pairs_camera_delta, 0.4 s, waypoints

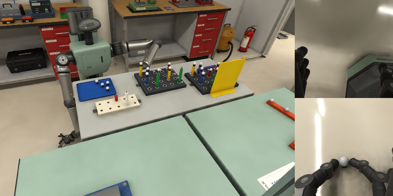R -835 448 1755, -81 54 23, -24 -66 71, 18, tips 0 -18 145, 23 90 139, 0 18 147, -23 90 139. L -37 -10 1678, -5 76 65, -87 29 -40, 126, tips 0 76 145, 23 -74 147, 0 -74 147, -23 -74 147. Base. Camera 1540, 4 -76 -65

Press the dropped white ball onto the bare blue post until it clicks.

R: position x=+0 y=+1 z=+0 rotation rx=+1.0 ry=+3.6 rz=-4.9 grip=+15 thumb thumb_x=+0 thumb_y=-8 thumb_z=+0 index index_x=+0 index_y=+11 index_z=-8 middle middle_x=+0 middle_y=+7 middle_z=+0 ring ring_x=+0 ring_y=+12 ring_z=-10 | L: position x=+0 y=+0 z=-1 rotation rx=+0.0 ry=+0.1 rz=-0.2 | base forward=+0 left=+0 turn_left=+0.0
